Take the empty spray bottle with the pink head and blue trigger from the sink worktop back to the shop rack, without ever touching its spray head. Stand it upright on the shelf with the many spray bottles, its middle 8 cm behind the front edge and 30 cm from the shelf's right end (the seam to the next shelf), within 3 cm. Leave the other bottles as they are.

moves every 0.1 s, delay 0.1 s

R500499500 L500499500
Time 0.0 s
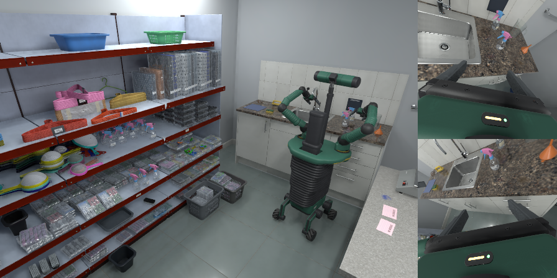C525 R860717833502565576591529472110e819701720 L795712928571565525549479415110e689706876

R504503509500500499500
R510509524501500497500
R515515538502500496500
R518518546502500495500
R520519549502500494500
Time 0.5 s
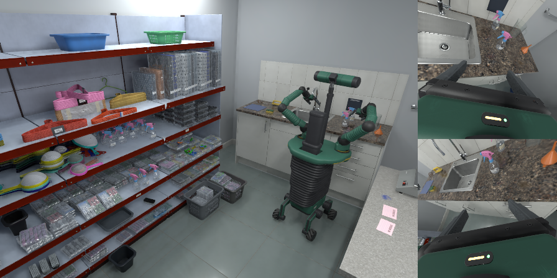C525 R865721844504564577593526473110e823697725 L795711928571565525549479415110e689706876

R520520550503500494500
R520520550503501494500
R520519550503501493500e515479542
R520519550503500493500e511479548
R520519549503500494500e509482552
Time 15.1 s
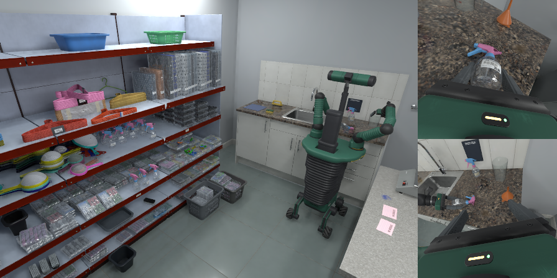C525 R921718844523559578596500471110e865706730 L887776916578562487483500401070e788681892

hold
L499499499500500500527
hold
hold
L499498500
L499498500500500501500
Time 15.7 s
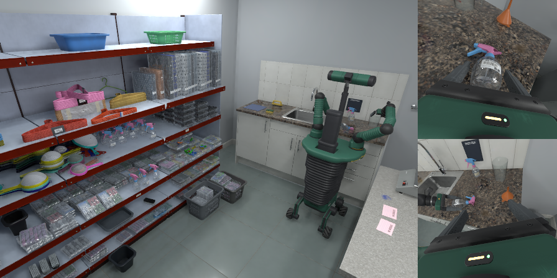C525 R921718844523559578596500471110e865706730 L887776916577562487483499401097e788681892

L498499500501500507500
L497500500502500514500
L497500500503500518500
L497500500503500519500
L496499501503500520500
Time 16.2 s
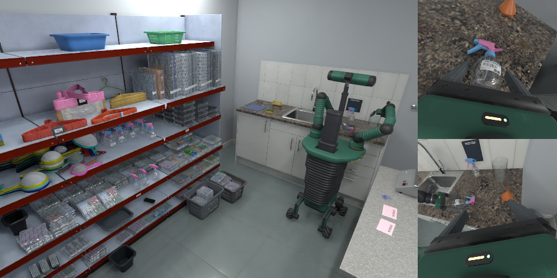C525 R921718844523559578596500471110e865706730 L886777916564576488483499401097e793679885

L496499501503500520500
L495500501504500520500
L495500500504499519500
L495500501503499519500
L495500501503500520500
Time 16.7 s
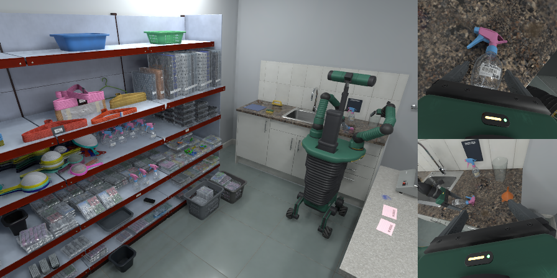C525 R921718844523559578596500471110e865706730 L885777917534594494483500401097e802680884

L494501501503500520500
L494500501503500520500
L494500500503500519500
L495500500503500519500
L495501500503500519500
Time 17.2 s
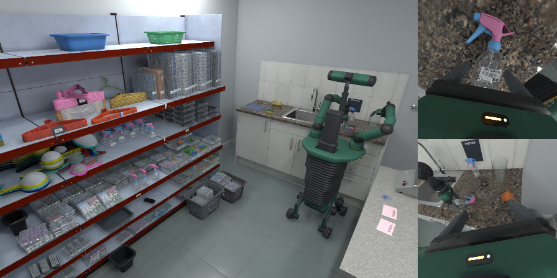C525 R921718844523559578596500471110e865706730 L882778917500600500483500401097e815686888

L495500500503500520500
L494500500503500520500
L494500500503500519500
L495500500503500519500
L495500500503500518500
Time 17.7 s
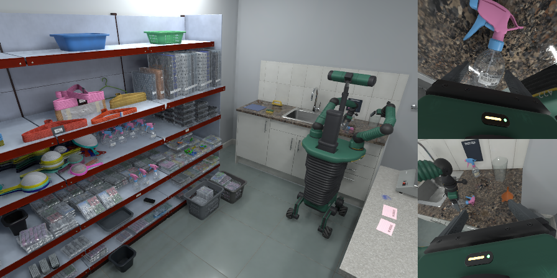C525 R921718844523559578596500471110e865706730 L880778918466594505484500401097e833699890

L496500500502500512500
hold
hold
hold
hold
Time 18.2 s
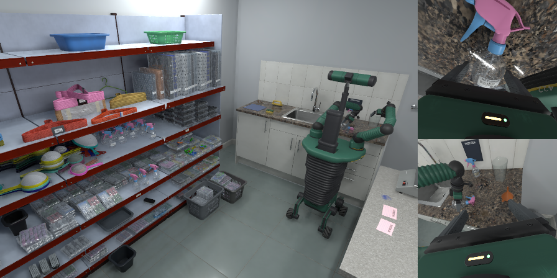C525 R921718844523559578596500471110e865706730 L880778918453588508484500401097e838704890

L500500498
L500500497500501500467
hold
hold
hold
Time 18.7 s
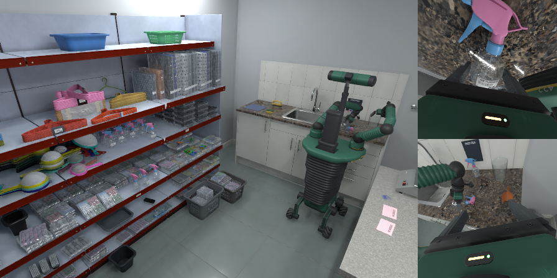C525 R921718844523559578596500471110e865706730 L880778917453588508483500401072e838704889

hold
hold
L499498500
L499490500500499497500
L500482500500499494500
L501481499500499489500
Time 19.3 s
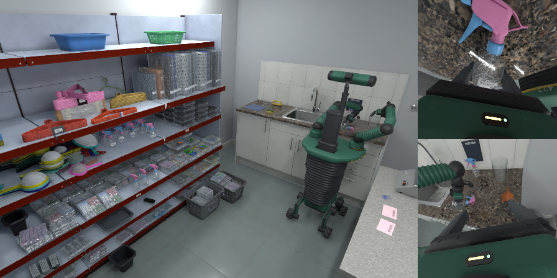C525 R921718844523559578596500471110e865706730 L880777917454588508484500401069e837703889

L502485499500498484500
L503487499499498481500
L504487500499498480500
L505487500500498481500
L505486499500498481500
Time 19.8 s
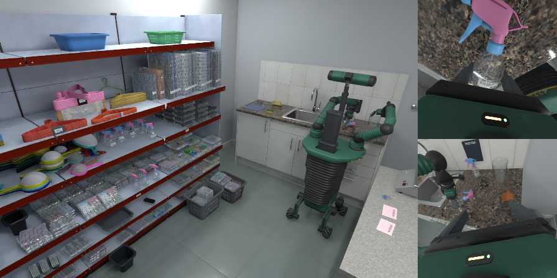C525 R921718844523559578596500471110e865706730 L882769917483598506488504401069e820688886

L505486499499498481500
L506485499499498481500
L507486499499498481500
L507486498500498480500
L507485498500498480500
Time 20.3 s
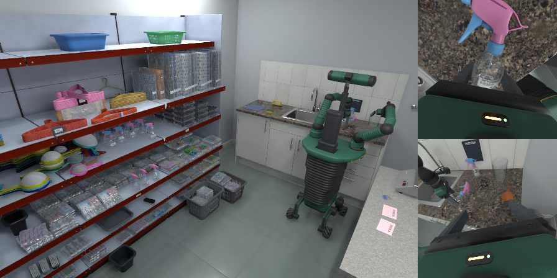C525 R921718844523559578596500471110e865706730 L886763916516599505493506400069e804679879

L507484498500499481500
L507485498499499481500
L508485498499498481500
L508485498499498481500
L508485498500498481500
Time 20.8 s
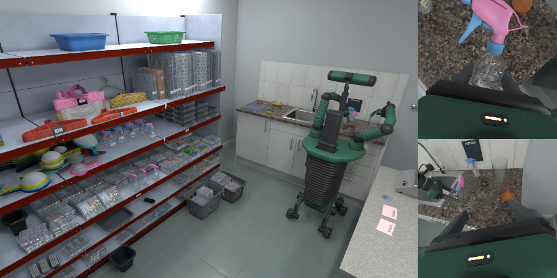C525 R921718844523559578596500471110e865706730 L891756915548587505498506400069e794675870

L508485498500498481500
L508484498500498481500
L508485498500498481500
L509485497499498481500
L509485497499499480500
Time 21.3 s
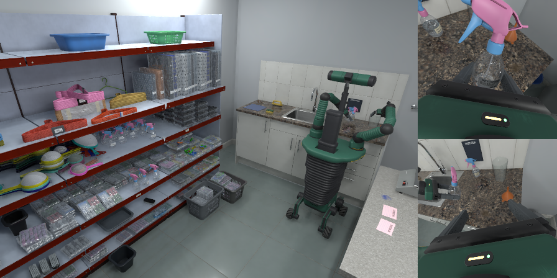C525 R921718844523559578596500471110e865706730 L895750914572569506503505400069e789674864

L509484497500499480500
L509484497500498480500
L509484497500498481500
L509485498500498481500
L508485498500498481500
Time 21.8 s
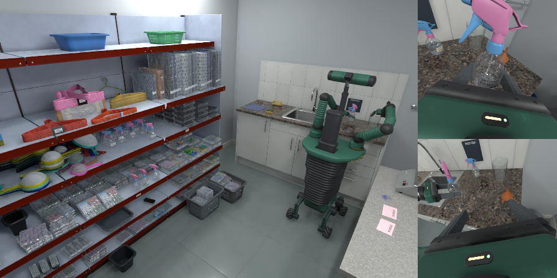C525 R921718844523559578596500471110e865706730 L901742911592538508508502400069e788674863

L505490500500498487500
hold
hold
hold
hold
B498502502
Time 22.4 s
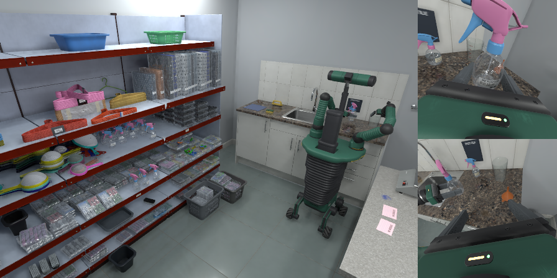C525 R921718844523559578596500471110e865706730 L903739911596525510510500401069e789675865

B495505506
B492509510
B488514514
B485518518
B481521522
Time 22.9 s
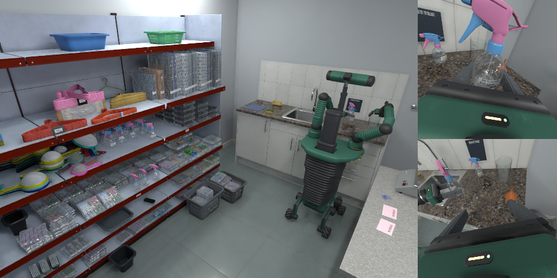C525 R914718848520559578597501475110e861705733 L894739915596525513514500401069e779675865

B478524526
B475528530
B472531533
B468534537
B465537540
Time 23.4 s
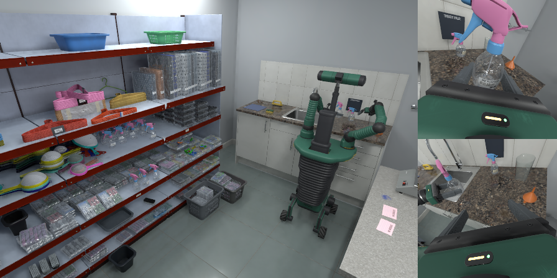C525 R893718859512559580599501484110e852705739 L866739923594525523523500403069e759675863

L497497499 B463540543
B461542546
B458544548
B456547550
B455549552
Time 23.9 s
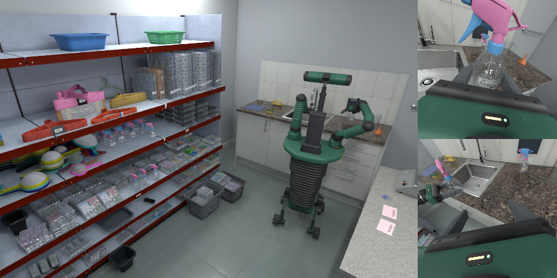C525 R854718872499559581600500501110e834706747 L816739931589525538539500408069e721675853

B453550554
B451551556
B450552557
B450552558
B449553558
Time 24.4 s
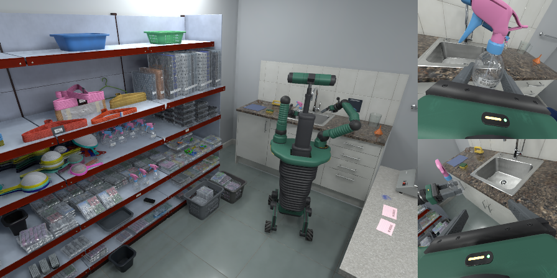C525 R797718879480559578597500524110e805706753 L747739928578525557559500419069e669675828

B449553558
B449553558
B449553558
B450553558
B451552557
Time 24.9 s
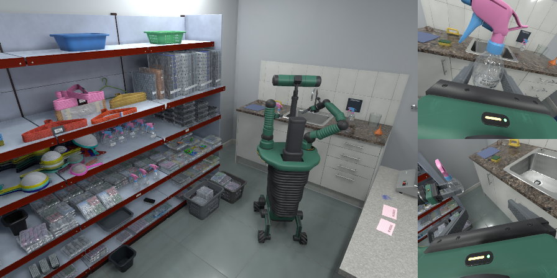C525 R748718875465559573590500543110e783706753 L690739913565525572574500433069e636675802

B452550555
B453549553
B455548552
B457546550
B459543547
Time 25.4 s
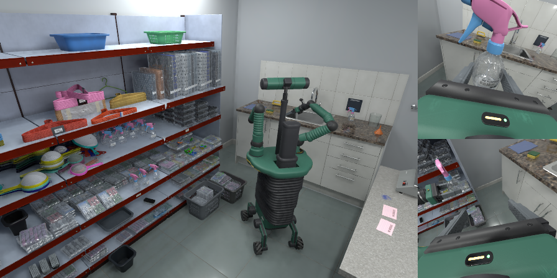C525 R695718858449559563578500562110e755706747 L629739882547524585587500452069e600675758

B461541545
B463539542
B466536539
B470533536
B473530532
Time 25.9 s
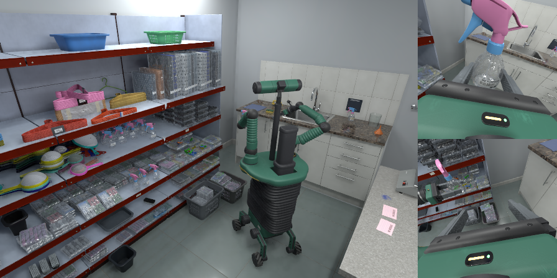C525 R660718838440559554567500574110e738706739 L591739851533524591594500466069e583675726

B476527528
B479523525
B482520521
B485516517
B489512513
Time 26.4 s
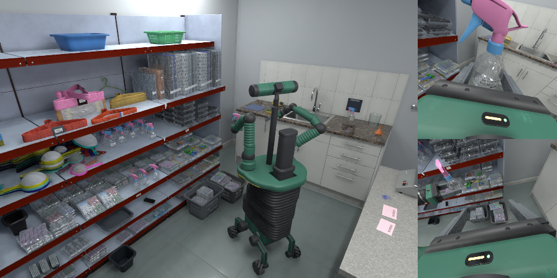C525 R642718825435559549560500580110e730706734 L572739832524524594597500475069e577675710

B493508509
B496505505
B499503502
B502505502
B503511503
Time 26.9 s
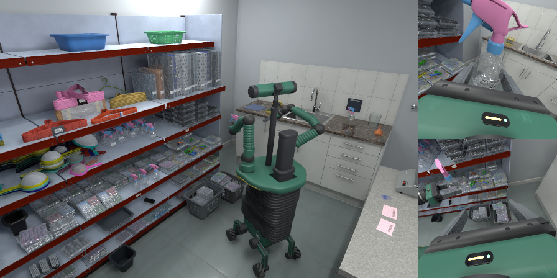C525 R636718821434559547558500582110e727706732 L567739825521525595598500478069e575675703

B504519506
B506525508
B507531510
B508536513
B509542515
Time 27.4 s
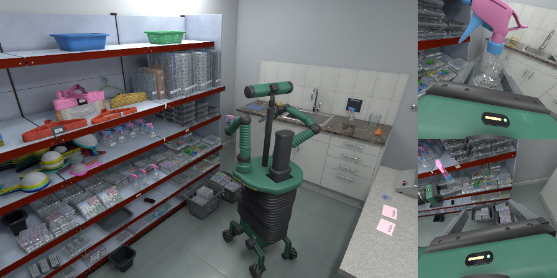C525 R623718819432559545555501583110e715705732 L553739821519525595598500481069e564675699

B510546516
B511551518
B512556519
B513560520
B513562522
